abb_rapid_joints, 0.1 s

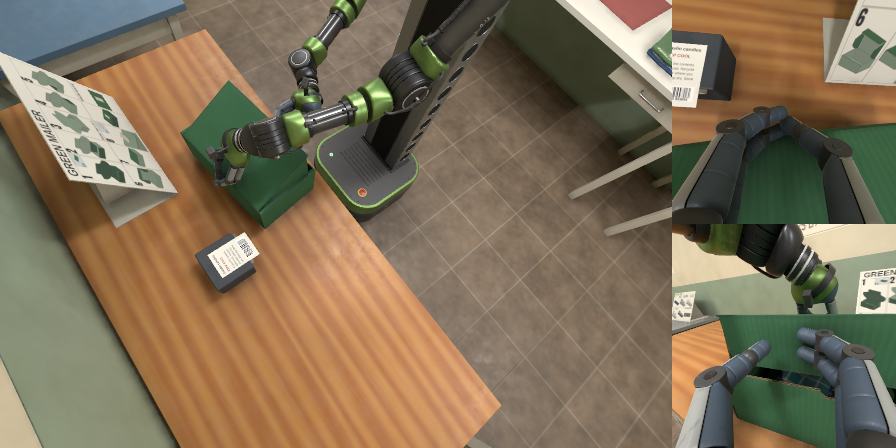R joints -19 -10 86 103 -49 -20, 528 37 184, 90 44 1, 44 -90 1, 29, tips 0 -23 146, 12 23 147, -12 22 147. L joints -11 28 63 42 -58 73, 747 43 142, 58 -2 -82, -3 -100 0, 0, tips 0 4 145, 12 -5 146, -12 -5 146. Torso joints 715. Base. Camera 808 483 934, -28 -19 -94, -79 60 12
T_ROB_R: MoveAbsJ [-18.9,-10.2,86.2,103.0,-49.1,-19.9], vmax, fine, tool0;
T_ROB_R: g_MoveTo 28.7;
T_ROB_R: Set_thumb [0.0,-23.5,145.5];
T_ROB_R: Set_index [11.5,22.7,146.5];
T_ROB_R: Set_middle [-11.5,21.9,146.8];
T_ROB_L: MoveAbsJ [-10.9,27.5,62.7,41.8,-57.5,73.4], vmax, fine, tool0;
T_ROB_L: g_MoveTo 0.0;
T_ROB_L: Set_thumb [0.0,4.1,144.7];
T_ROB_L: Set_index [11.5,-5.0,146.1];
T_ROB_L: Set_middle [-11.5,-5.0,146.5];
Set_torso [715.1];
Set_base [0.0,0.0,0.0];

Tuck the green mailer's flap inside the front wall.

T_ROB_R: MoveAbsJ [-18.8,-9.1,82.3,106.8,-50.4,-26.0], vmax, fine, tool0;
T_ROB_R: g_MoveTo 33.5;
T_ROB_R: Set_thumb [0.0,-23.6,145.5];
T_ROB_R: Set_index [11.5,23.0,146.7];
T_ROB_R: Set_middle [-11.5,31.9,148.8];
T_ROB_L: MoveAbsJ [-11.0,27.5,62.7,41.8,-57.5,73.6], vmax, fine, tool0;
T_ROB_L: Set_thumb [0.0,3.1,144.7];
T_ROB_L: Set_index [11.5,-3.4,145.3];
T_ROB_L: Set_middle [-11.5,-3.2,145.3];
